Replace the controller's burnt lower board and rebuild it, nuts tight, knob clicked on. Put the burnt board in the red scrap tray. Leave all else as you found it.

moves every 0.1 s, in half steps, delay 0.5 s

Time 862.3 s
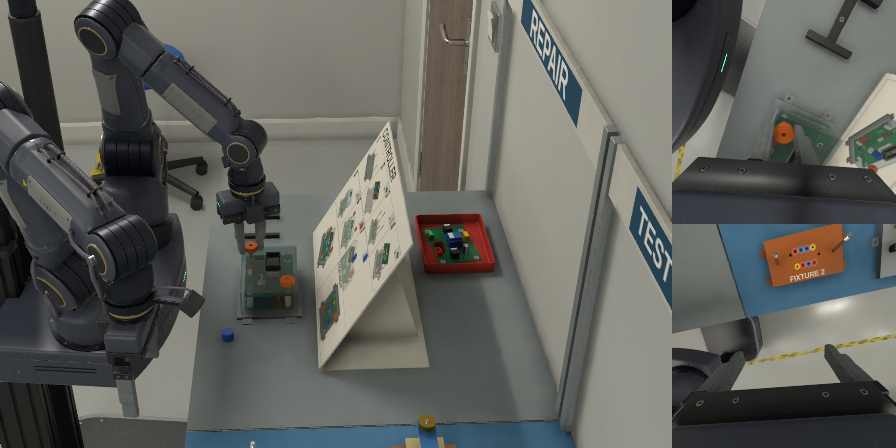C533 R433733508500600500492500400110e380658563 L461768640500600500599500516025e404659659

L499500501499618501500
L499500501499618501500
L497500503500618500500
L497500503500618500500e521500527
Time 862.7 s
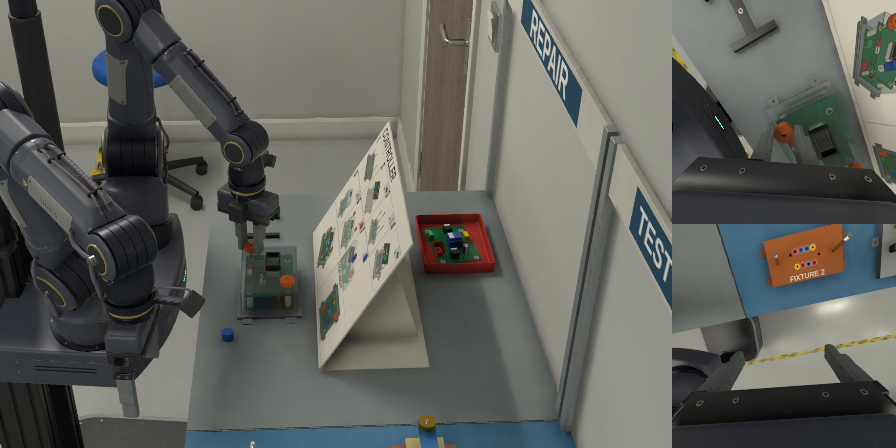C533 R433733508500600500492500400110e380658563 L461768640500600500575500434025e411657669

L497498503500616500500
L497498503500616500500
L497498503500620500500
L497498503500616500500
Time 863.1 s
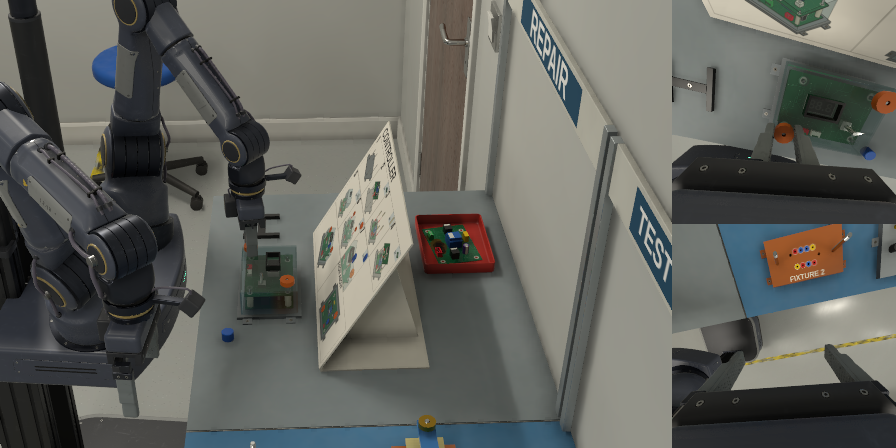C533 R433733508500600500492500400110e380658563 L461769640500600500496500400025e417657677

L497500503500616500500
L499500504500616500500
L499498504500620500500e515504516
L499498504500616500500
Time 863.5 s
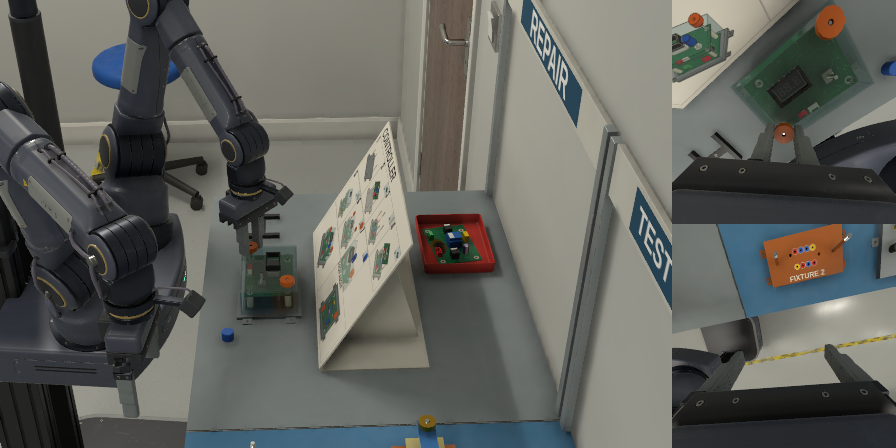C533 R433733508500600500492500400110e380658563 L461769640500600500421500439025e421657683

L499498504500616500500
L499498504500618500500
L500498503500620500500
L500498503500616500500
